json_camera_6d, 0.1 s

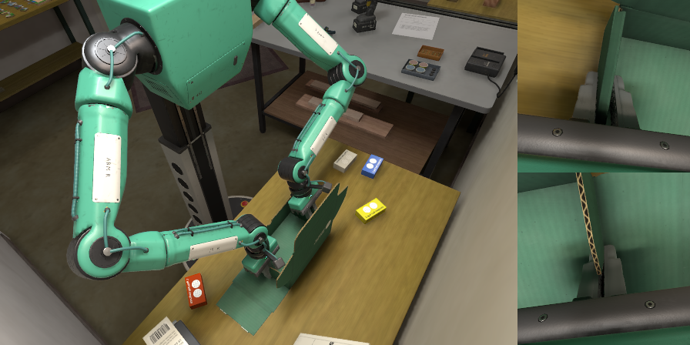R 30 306 1011, 25 73 64, -60 63 -49, 3. L 184 154 1099, 39 77 50, -61 62 -49, 14. Base. Camera 1843, -8 -65 -76
{"right": {"position": [0.030, 0.306, 1.011], "rotation": [0.760, 0.265, -0.594, -0.601, 0.634, -0.487], "gripper": 0.003}, "left": {"position": [0.184, 0.154, 1.099], "rotation": [0.694, 0.115, -0.711, -0.608, 0.623, -0.492], "gripper": 0.014}, "base": [0.000, 0.000, 0.000]}

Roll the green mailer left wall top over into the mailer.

{"right": {"position": [0.029, 0.313, 1.018], "rotation": [0.763, 0.265, -0.589, -0.600, 0.630, -0.493], "gripper": 0.000}, "left": {"position": [0.187, 0.153, 1.100], "rotation": [0.691, 0.108, -0.715, -0.607, 0.624, -0.492], "gripper": 0.008}, "base": [0.000, 0.000, 0.000]}
